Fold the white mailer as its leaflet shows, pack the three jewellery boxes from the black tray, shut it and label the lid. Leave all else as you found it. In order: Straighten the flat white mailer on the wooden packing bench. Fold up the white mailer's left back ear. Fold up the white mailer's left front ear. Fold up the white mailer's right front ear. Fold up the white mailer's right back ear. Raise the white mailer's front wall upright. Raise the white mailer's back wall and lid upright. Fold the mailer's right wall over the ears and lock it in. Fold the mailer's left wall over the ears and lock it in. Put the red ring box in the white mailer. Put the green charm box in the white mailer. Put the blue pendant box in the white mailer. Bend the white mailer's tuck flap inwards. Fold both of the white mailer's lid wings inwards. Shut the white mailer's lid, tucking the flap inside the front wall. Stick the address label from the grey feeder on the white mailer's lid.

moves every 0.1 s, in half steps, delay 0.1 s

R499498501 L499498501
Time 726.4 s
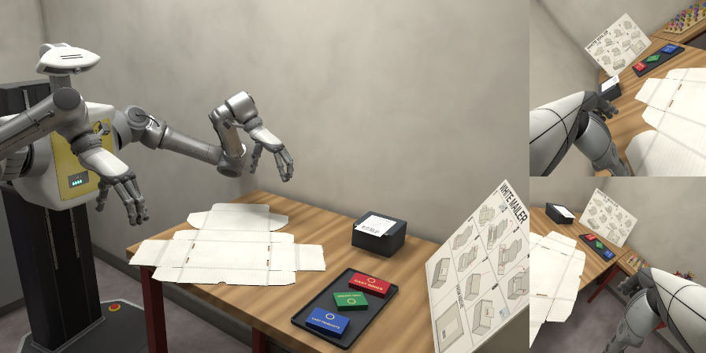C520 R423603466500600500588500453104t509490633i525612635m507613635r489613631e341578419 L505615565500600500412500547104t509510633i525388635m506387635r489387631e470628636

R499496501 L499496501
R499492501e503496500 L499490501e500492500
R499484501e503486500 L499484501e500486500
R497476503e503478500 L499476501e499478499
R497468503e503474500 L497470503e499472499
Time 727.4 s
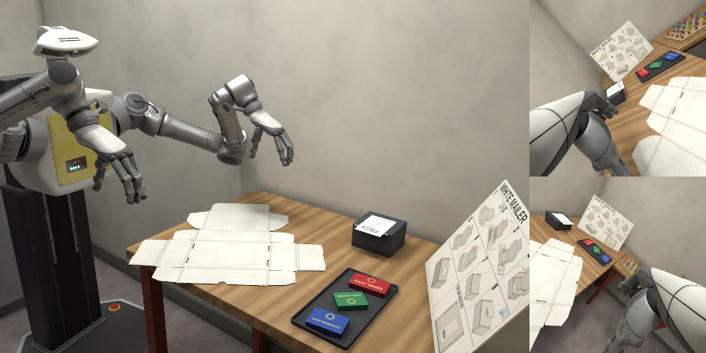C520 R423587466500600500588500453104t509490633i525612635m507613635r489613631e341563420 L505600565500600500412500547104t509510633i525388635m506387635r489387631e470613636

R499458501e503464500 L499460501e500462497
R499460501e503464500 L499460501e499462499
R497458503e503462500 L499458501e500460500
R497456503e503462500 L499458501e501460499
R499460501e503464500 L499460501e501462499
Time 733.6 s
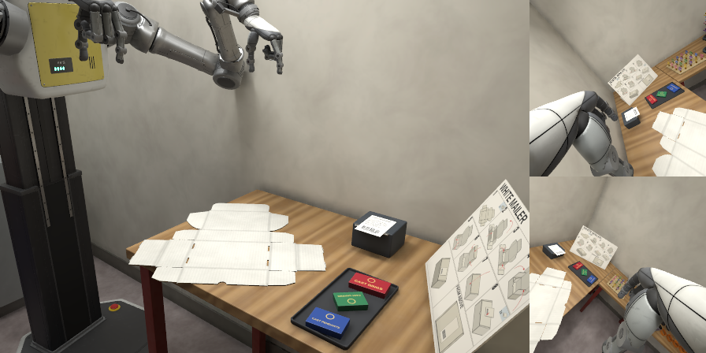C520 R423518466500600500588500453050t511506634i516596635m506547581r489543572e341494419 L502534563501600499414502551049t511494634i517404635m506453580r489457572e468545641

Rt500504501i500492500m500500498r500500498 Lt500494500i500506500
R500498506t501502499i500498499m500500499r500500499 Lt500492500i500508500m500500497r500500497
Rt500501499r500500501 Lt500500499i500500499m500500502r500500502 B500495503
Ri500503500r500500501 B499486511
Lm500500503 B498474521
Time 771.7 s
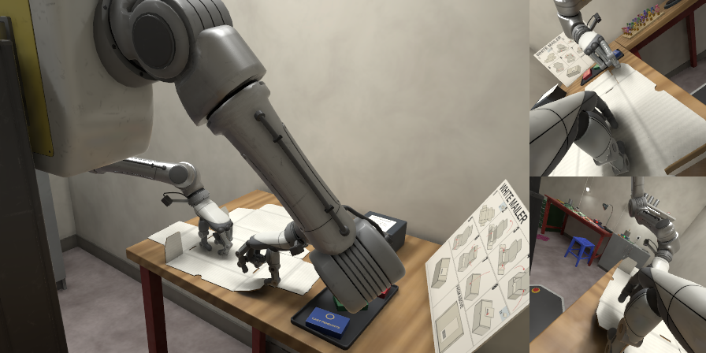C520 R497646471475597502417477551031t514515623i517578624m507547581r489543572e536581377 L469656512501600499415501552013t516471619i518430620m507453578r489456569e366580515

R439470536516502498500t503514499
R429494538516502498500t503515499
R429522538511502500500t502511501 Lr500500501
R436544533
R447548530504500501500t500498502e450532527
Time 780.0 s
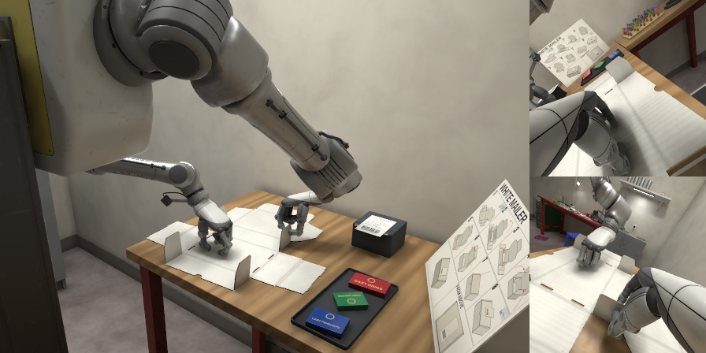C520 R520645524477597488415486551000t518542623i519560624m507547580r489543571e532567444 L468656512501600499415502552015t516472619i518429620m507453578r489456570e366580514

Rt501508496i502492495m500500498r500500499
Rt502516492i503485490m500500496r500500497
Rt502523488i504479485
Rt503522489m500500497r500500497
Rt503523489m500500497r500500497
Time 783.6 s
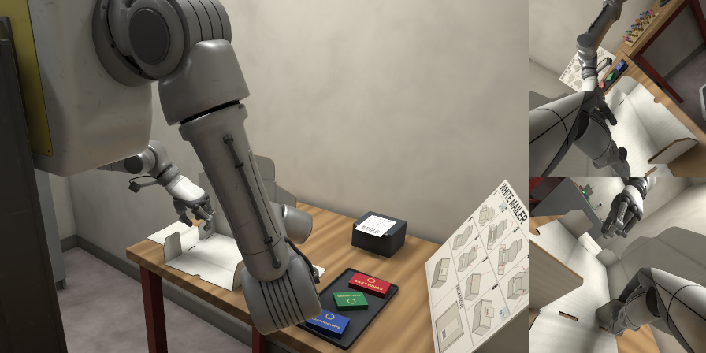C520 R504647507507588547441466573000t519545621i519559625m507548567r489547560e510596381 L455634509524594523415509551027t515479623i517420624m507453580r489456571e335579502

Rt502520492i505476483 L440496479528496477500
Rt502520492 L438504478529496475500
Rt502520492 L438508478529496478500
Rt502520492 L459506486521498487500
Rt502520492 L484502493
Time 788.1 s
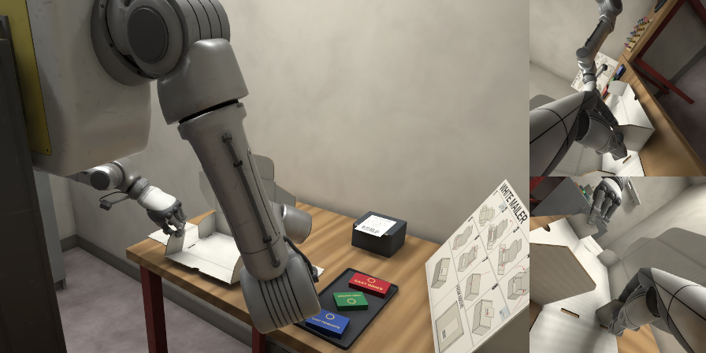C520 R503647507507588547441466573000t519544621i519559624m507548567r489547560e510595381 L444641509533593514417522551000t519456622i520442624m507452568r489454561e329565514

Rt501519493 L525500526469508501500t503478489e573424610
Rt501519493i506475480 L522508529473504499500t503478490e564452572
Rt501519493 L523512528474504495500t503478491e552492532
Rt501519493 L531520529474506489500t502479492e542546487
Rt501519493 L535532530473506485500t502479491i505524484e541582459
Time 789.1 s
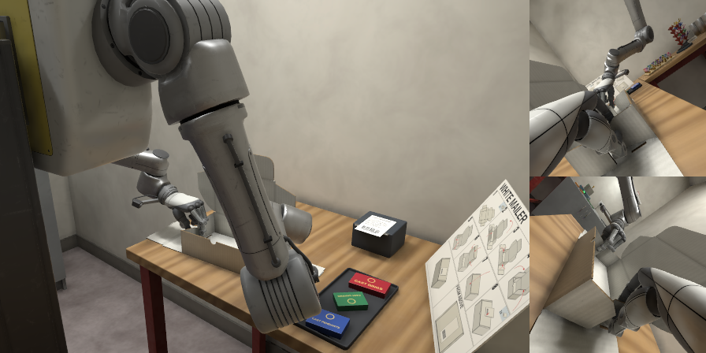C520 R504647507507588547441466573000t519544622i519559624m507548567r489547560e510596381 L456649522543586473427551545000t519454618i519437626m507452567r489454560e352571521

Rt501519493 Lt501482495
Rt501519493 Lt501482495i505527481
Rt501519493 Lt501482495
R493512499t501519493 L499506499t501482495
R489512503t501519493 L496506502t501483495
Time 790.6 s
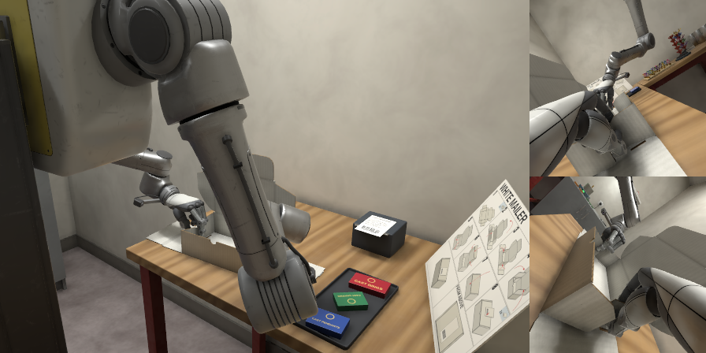C520 R503647508507588547441466573000t518543622i519559624m507548567r489547560e509596382 L455649523541585466428553545000t520452618i519437627m507452567r489453559e356571522

Rt501520492 L500518497496500502500t501483494
Rt501520493 Lt501483494r499500501
Rt501518494i506477483 Lt501483494
R494510497t500508498i502489494 Lt501483494
R494506497t500499500i500499500 Lt501483494
R496502499500500500500i500501500 Lt501483494
R499498499 Lt501483494
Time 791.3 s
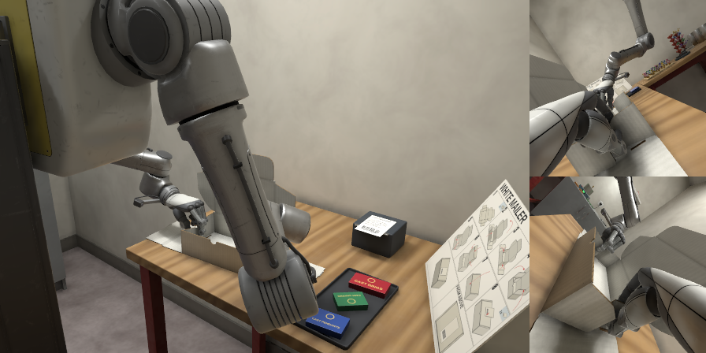C520 R502647508507588546441466573000t518542623i519559624m507548567r489547560e509596382 L455649523541585466428553545000t520452618i519437627m507452567r489453559e355572521

R501496499t500500499i500501499 Lt501483494
R501496499t500498500i500502500 Lt501483494
R503480500t499494500i499506500m500499502r500499502e493502499 Lt501483494
R503456500t499491500i499509500m500499506r500498505e496502496 Lt501483494
R504444493496494502500t498489500i498510500m500498508r500497507 Lt501483494
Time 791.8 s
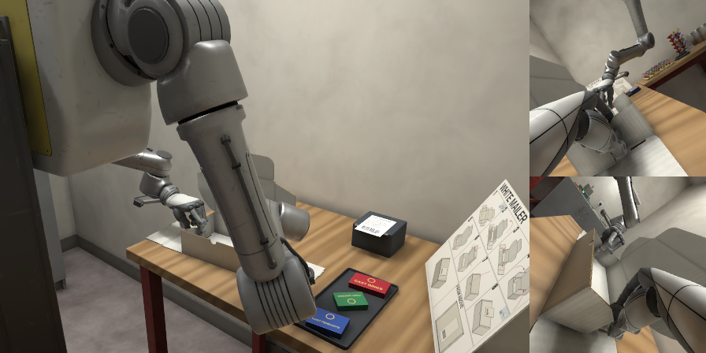C520 R503645508507588547441466573000t518539622i519562624m507548568r489547561e508596382 L455649523541585466428553545000t520452618i519437627m507452567r489453559e355571522

R512448484490486505500t498489500i499510500m500499508r500498507 Lt501483494
R520462475487480507500t498490500i499509500m500500506r500499505 Lt501483494
R526482469483476509500m500501504r500500503 Lt501483494
R527492468482474510500r500500502 Lt501483494
R526496467482474510500i500501500 Lt501483494
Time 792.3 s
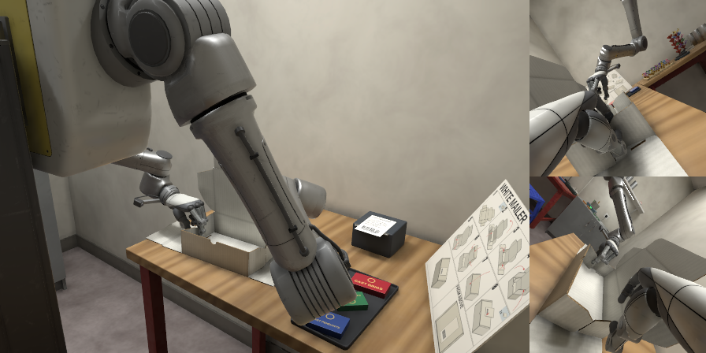C520 R506634502498592539433470568022t515524622i517577624m507547579r489544570e525589381 L455649523541585466428553545000t520452618i519437627m507452567r489453559e356572522

R526500467479474511500m500500501e563456521 Lt501483494
R529502467479474511500e553460525 Lt501483494
R537510463479476511500 Lt501483494
R544520459479478511500 Lt501483494
R553534459482482510500 Lt501483494
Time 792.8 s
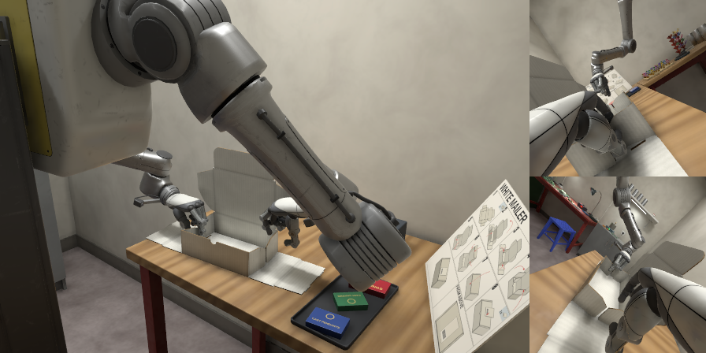C520 R513635492483596520421474555024t515523622i517578624m507547580r489544571e541577385 L455649523541585466428553545000t520452618i519437627m507452567r489453559e356571522

R560550463483488509500 Lt501483494
R561558464483494506500 Lt501483494
R560560466486496503500 Lt501483494
R542542476490498502500 Lt501483494
R517516488 Lt501483494
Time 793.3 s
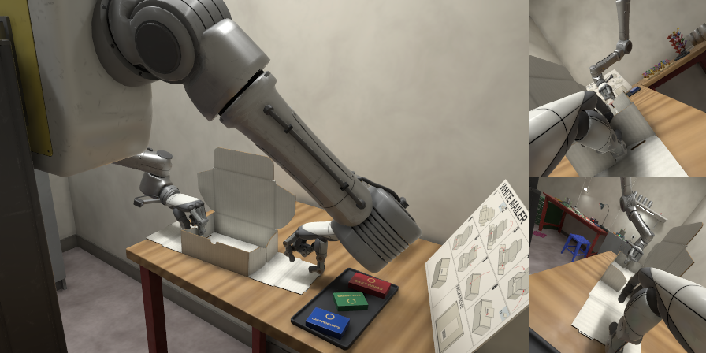C520 R528648481474597504417476550024t515523622i517578624m507547580r489543571e545574391 L455649523541585466428553545000t520452618i519437627m507452567r489453559e355571522

R503502497 Lt501483494
Lt501483494
Lt501483494
Lt501483494
R500500503 Lt501483494
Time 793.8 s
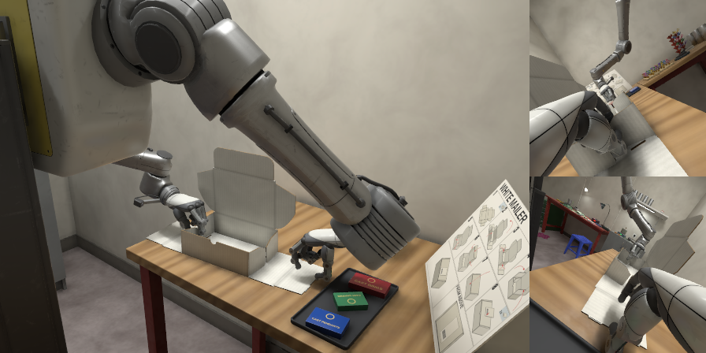C520 R530650479474597501417477551024t515523622i517578624m507547580r489543571e545574392 L455649523541585466428553545000t520452618i519437627m507452567r489453559e355571522

Lt501483494
R500500503 Lt501483494
Lt501483494
Lt501483494
Lt501483494
R500506500 Lt501483494
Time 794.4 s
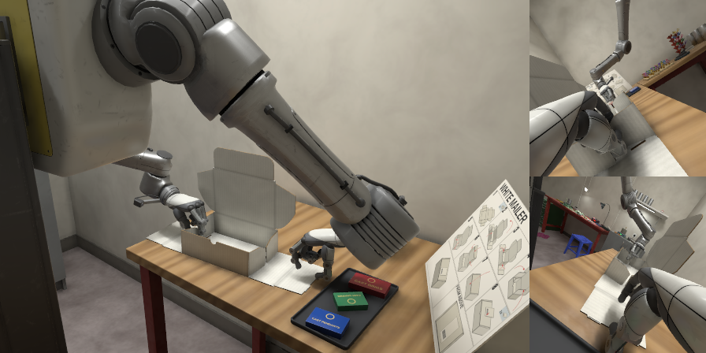C520 R530650480474597501417477551024t515523622i517578624m507547580r489543571e545574393 L455649523541585466428553546000t520452618i519437627m507452567r489453559e355571522

R501522499 Lt501483494
R497530500 Lt501483494
R486520509 Lt501483494
R478504512 Lt501483494
R482482510 Lt501483494
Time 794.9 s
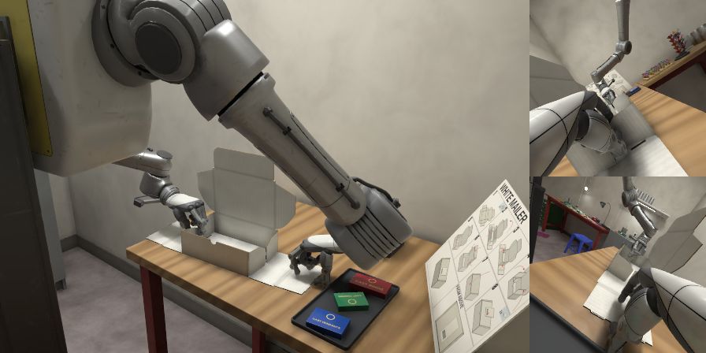C520 R529655480474597501417477551023t515523622i517578624m507547580r489543571e543576395 L455649523541585466428553545000t520452618i519437627m507452567r489453559e355571522

R485466508 Lt501483494
R482454510t501506500 Lt501483494
R476452513501498501500 Lt501483494
R468454519t502511499 Lt501483494
R467460521t502513498 Lt501483494
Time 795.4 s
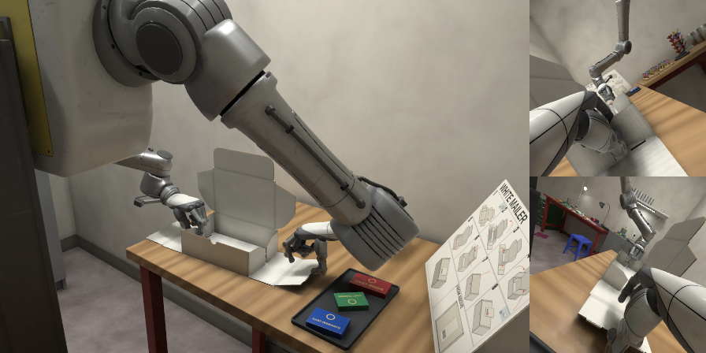C520 R526646482475597501417478551032t514515623i517578624m507547580r489543571e545574392 L455649522541585466428553546000t520452618i519437627m507452567r489453559e356571522

R475478515t503516498 Lt501483494
Rt503516498 Lt501483494
Rt503514499 Lt501483494
Rt502511500 Lt501483494
Lt501483494
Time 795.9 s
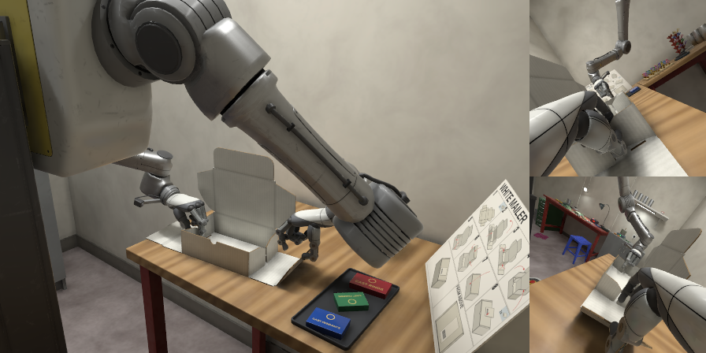C520 R522640485475597502417478550022t516525620i517578624m507547580r489543571e546573393 L455649522541585466428553546000t520452618i519437627m507452567r489453559e356571522

R505508491504502501500 Lt501483494
R526510478511504500500t500501503 Lt501483494
R537526472516504498500t500499503 Lt501483494
R537546475515504495500t499495502 Lt501483494
R519554485510502498500t499493500 Lt501483494
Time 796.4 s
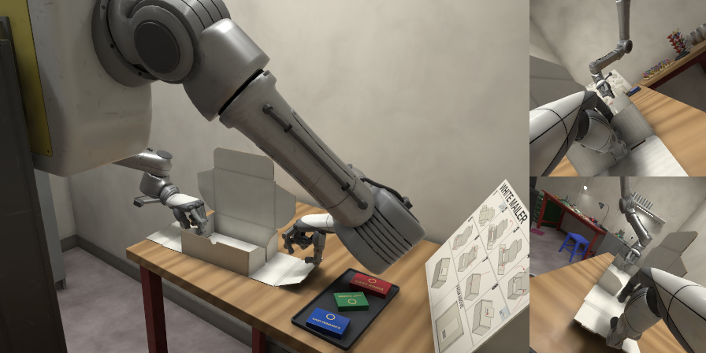C520 R528644481476597511417474550016t516530622i517578624m507547580r489543571e544574386 L455649523541585466428553545000t520452618i519437627m507452567r489453559e355572522

R496546502506500503500 Lt501483494
R467530521507500510500 Lt501483494
R436510539510500515500t500498500 Lt501483494
R432484540506500508500e485512516 Lt501483494
R450458530497500494500 Lt501483494
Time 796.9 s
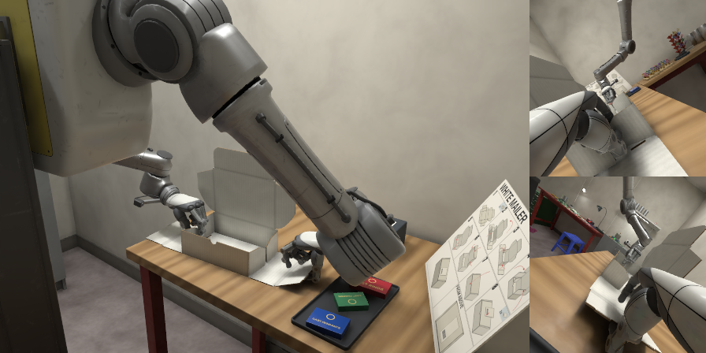C520 R522653485470594518420465548024t515523622i517578624m507547580r489544571e538580390 L455649523541585466428553546000t520452618i519437627m507452567r489453559e355571522

R464444521493500487500 Lt501483494
R468438519493500487500t501503500 Lt501483494
R464432521494500492500t501504500 Lt501483494
R458426524t501505499 Lt501483494
R446436531t501505499 Lt501483494
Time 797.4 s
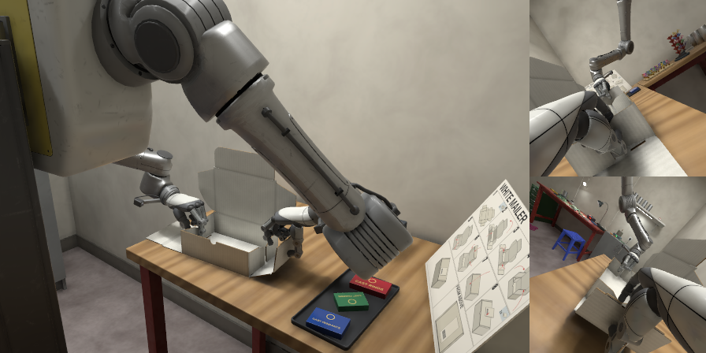C520 R512638491478597513417474550026t515520623i517578624m507547580r489543571e542576391 L455649523541585466428553545000t520452618i519437627m507452567r488453559e356571522

R429454543 Lt501483494
R418482549t501505499 Lt501483494
R417508551 Lt501483494
R437514537 Lt501483494
R468512519t503517499 Lt501483494
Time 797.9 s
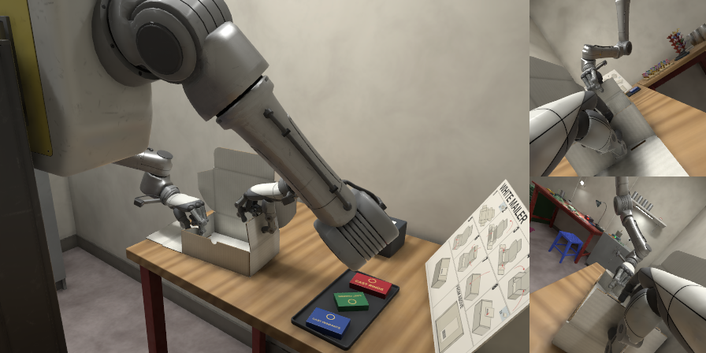C520 R492629503479597512417475550035t513511622i517578624m507548581r489544572e537580402 L455649523541585466428553546000t520452618i519437627m507452567r488453559e356571522

R492506506t502513499 Lt501483494
Lt501483494
Lt501483494
R507498496501500501500i500498500 L498518496t502482494i506528481
R533478479507500510500t500501501i500495500 L498516496490498505500t502481493i506529480
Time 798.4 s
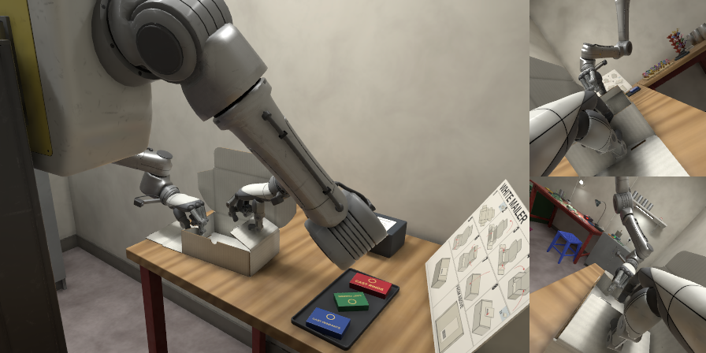C520 R489630505478597513417474550017t516529621i517578624m507547580r489544571e536581403 L455649523541585466428553546000t520452618i519437627m507452567r488453559e356571522

R564458461512500519500i501495500 L498516493485498505500t502481493
R586462449515500525500t500501500i501497499 L500514492485500505500t502481493
R595480446513500524500t500505499i501495498m500500498r500500498e518484440 L500514492483500506500t502481493
R595496446512500522500t500499500i500499500m499500500r500499500 L500514492482500505500t502481492
R595508446511500521500r500500501 L498514493485498505500t502481492
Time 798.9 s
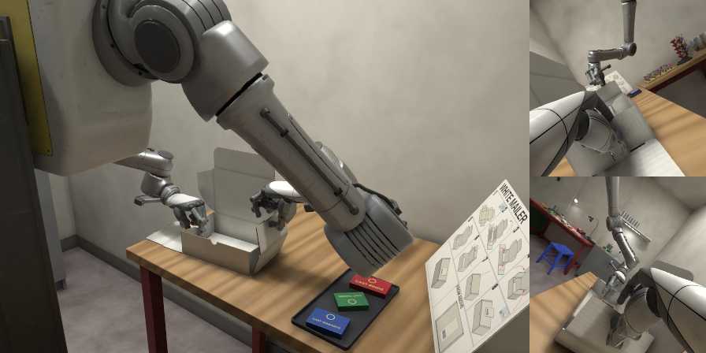C520 R506623495463590523423457547012t517531621i518572623m507547580r489544571e543576389 L455649522539583460427554542000t519453619i518437627m507452567r488453559e357572522

R588526451509500517500m500500501r500500501 L498516493489498503500t502481492
R576546457507500513500 Lt502481492
R543572475506500511500 Lt502481492
R503586497506498511500 Lt502481492
R458564524508498515500 L498516496t502481492
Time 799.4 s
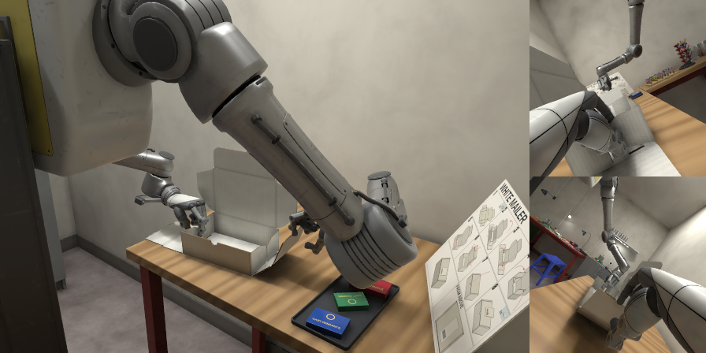C520 R526632484450581531431441542014t516529622i518572623m507547580r489543571e541577385 L455648522539582457427555539000t519453619i518437626m507452567r488453559e358572522

R426532543509500517500 Lt502480492
R411510551507500513500e461528535 Lt502480492
R411500548504500507500e467522526 Lt502480492
R433500536502500504500e474516519 Lt502481492
R457504523500500500500 Lt502480492
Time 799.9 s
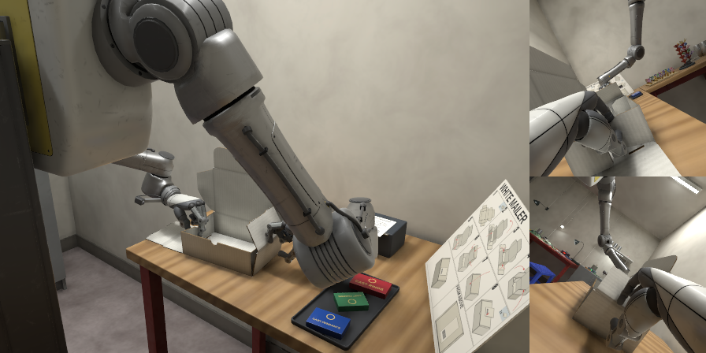C520 R508640494440571536439430537014t516529622i518572623m507547580r489543571e530586396 L455648522539582457427556540000t519453619i518437626m507452567r488453559e358572522

R465508517493500487500i498505504 Lt502480492
R464512515487500476500i498509507 Lt502480492
R468514514482500469500i497512508 Lt502480492
R472518509479500467500i496515510 Lt502480492
R476518508479500464500i496518511 Lt502480492
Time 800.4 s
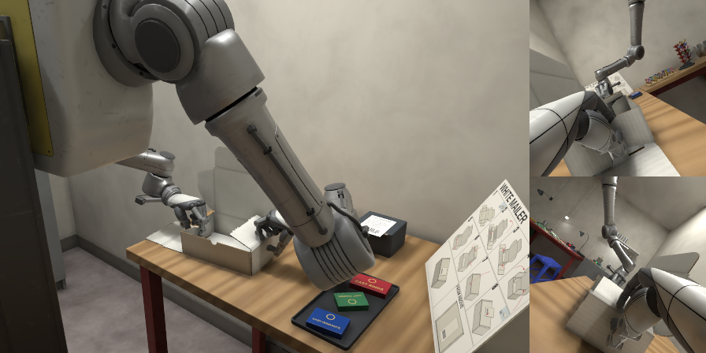C520 R502640498452583528429444543008t516529622i520560614m507547580r489543571e533584395 L455648522538582457427555540000t519453619i519437627m507452567r488453559e359572522

R478520506482500467500i495522513 Lt502480492
R480520503489502479500i494526514 Lt502480492
R483522503494502492500i494528514 Lt502480492
Ri494530514 Lt502480492
Ri493532514 Lt502480492
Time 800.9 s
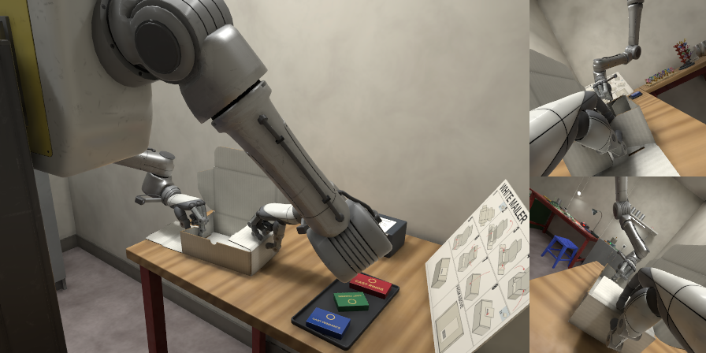C520 R501640499469593519420464548007t516529622i521558613m507547580r489543571e536581396 L455648522538582457427555540000t519453619i519437627m507452567r488453559e359572522

R486520500501500501500i493534514 Lt502480492
R490512499507500513500i493536513 L497516494489498503500t502480492
R494502497513500524500i494532511 L497514494486498503500t502480492
R510488495518500528500i498509501 L498514493486498503500t502480492e521506498
R514490491518500531500t500503499i500503501 L500514492486498503500t502480492
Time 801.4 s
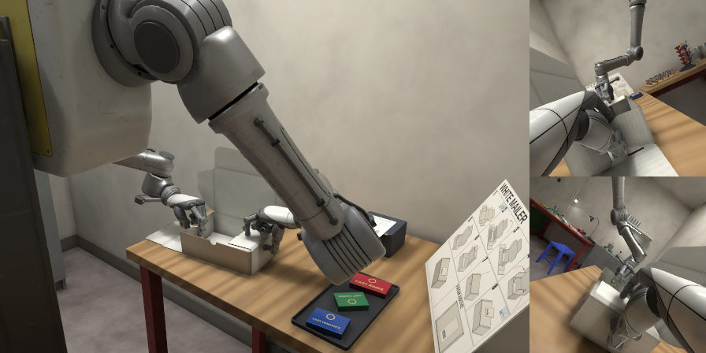C520 R499640499460588524424453546026t516528622i515593626m507547580r489543571e534583395 L455648522538581455426556538000t519453619i519437627m507452567r488453559e358572522

R514496491518502531500t500505499i502488500m500500498r500500498 Lt502480492
R510502493516500529500t500505499i503483499m500500497r500500497 Lt502480492
R507510496510500518500t500504499i502485498m500500497 L498516493492500503500t502480492
R504518498t500503499i501492498m500500497r500501498 Lt502480492
R494516503494500489500t500503499i501494498r500501498 Lt502480492
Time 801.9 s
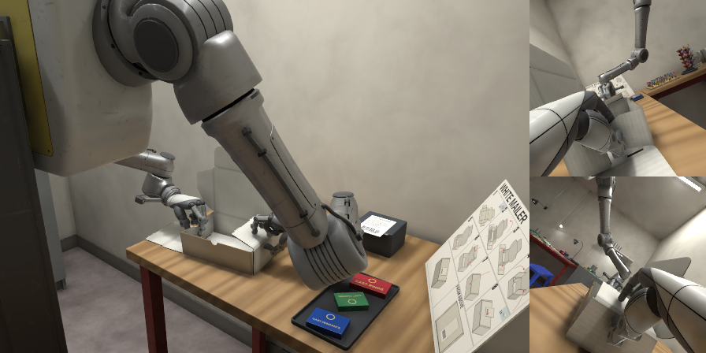C520 R502639497440571536439430537014t517534621i517582626m507547577r489543569e528587397 L455648521538579452426557536000t519453619i519437627m507452567r488453559e360572523

R485508508487500476500t499500501i500498499e521486495 Lt502480492
R483504509482500469500t499500501i500498499 Lt502480492
R485506508479500467500t500501501i500500499 Lt502480492
R485506508479500467500r500500501 Lt502480492
R485504508482500469500t500504500 Lt502480492
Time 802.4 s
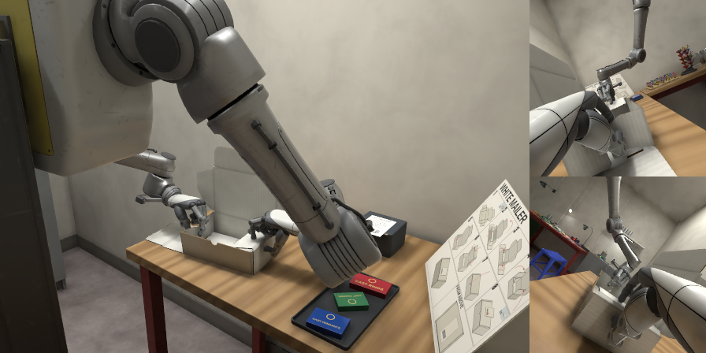C520 R501642498456586527427449545015t517532621i517579624m507547575r489544567e534583395 L455648521537579452426557537000t519453619i519437627m507452567r489453559e360572522

R489504506488500481500i500500501 Lt502480492
Rm500500501 Lt502480492
Lt502480492
Lt502480492
R494504503500500497500 Lt502480492
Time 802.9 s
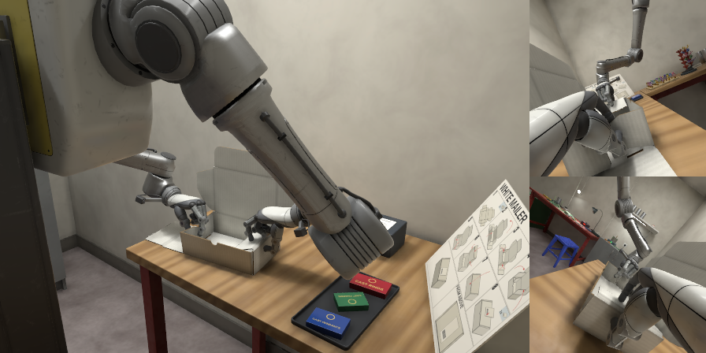C520 R500642499469593518420464549017t516530621i517580624m507547576r489544568e537581396 L455648521537579452426557537000t519453619i519437627m507452567r489453559e360572523

R492506503492500485500 Lt502480492
R490506505484500474500 Lt502480492
R490508505481500468500 Lt502480492
R492510503479500467500 Lt502480492
R493510502479500467500t501506499 Lt502480492
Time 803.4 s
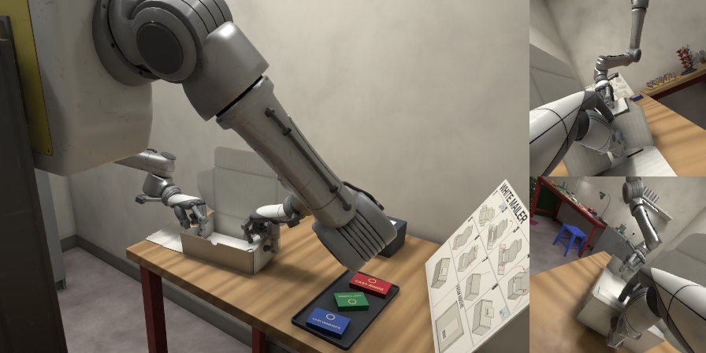C520 R500643499485598509416483551017t516531621i517580624m507547576r489544568e539579400 L455648521537579452426557537000t519453619i519437627m507452567r489453559e360572522

R493510502479500467500t501507499i500498500m500500499r500500499 Lt502480492
R496512502481500465500i500497500 L500516494497498503500t502480492
R496512502481500465500t501508498i500496500 L498514496501498501500t502480492
R494512500479500467500t502512497i501493497m500500499r500500499 L498512496501498499500t502480492
R497514500479500467500t502513497 L498512496503500500500t502480492
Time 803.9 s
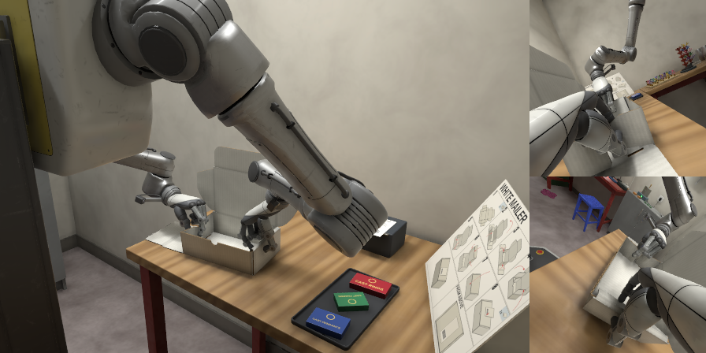C520 R501645498517598491416519551014t517532621i517578624m507547575r489544567e538578410 L455648522538581455426556538000t519453619i519437627m507452567r489453559e359571523

R499512499481500468500t502513497i501495498r500500499 L501510496504500501500t502480492
R497510497484500474500t501513497m500500499 L501508496506498500500t502481492
R496508499491500483500t502513496i500497500r500500499 L501506496506498497500t502481492
Rt502515496i500495500 L501506496506498497500t502481492
R496502499499500499500t502516495m500500499 L501504496507498498500t502481492
